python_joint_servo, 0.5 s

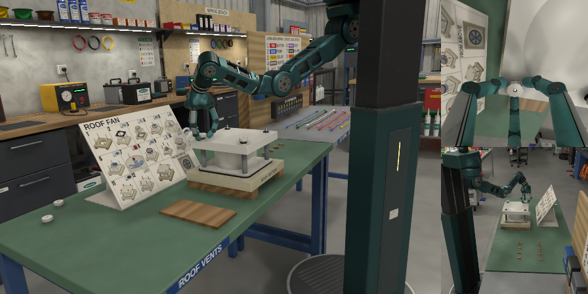R joints -87 55 60 -40 -102 -115, 174 562 988, 0 0 -100, -99 -17 1, 34, tips 0 -25 152, 22 12 152, -22 13 152. Torso joints 676. Base. Camera -839 1012 1233, 86 -44 -26, -47 -88 -6
arm.servo_j([-1.525, 0.954, 1.052, -0.691, -1.774, -2.014])
arm.gripper.move(0.034)
arm.move_thumb(0.000, -0.025, 0.152)
arm.move_index(0.022, 0.012, 0.152)
arm.move_middle(-0.022, 0.013, 0.152)
torso.move(0.676)
base.move(0.000, 0.000, 0.000)

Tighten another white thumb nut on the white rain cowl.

arm.servo_j([-1.442, 0.791, 1.402, -0.191, -1.517, -2.904])
arm.gripper.move(0.038)
arm.move_thumb(0.000, -0.028, 0.152)
arm.move_index(0.024, 0.013, 0.152)
arm.move_middle(-0.024, 0.014, 0.152)
